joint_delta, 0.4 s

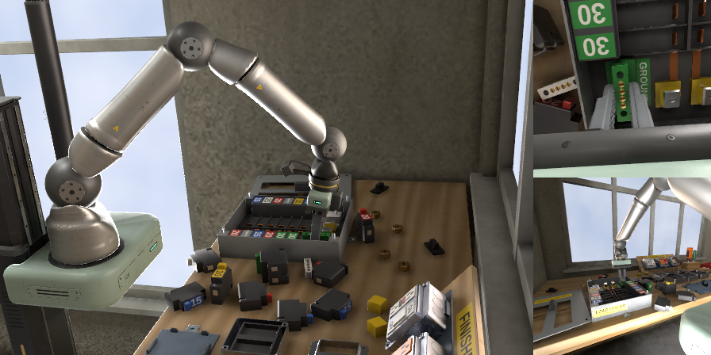R joints -27 41 -7 96 10 53 15, 515 207 54, -17 0 -99, 1 100 0, 15. Torso joints 549. Camera 779 -1079 703, -26 90 -36, 97 25 -7

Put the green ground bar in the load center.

R499506500500499494501485
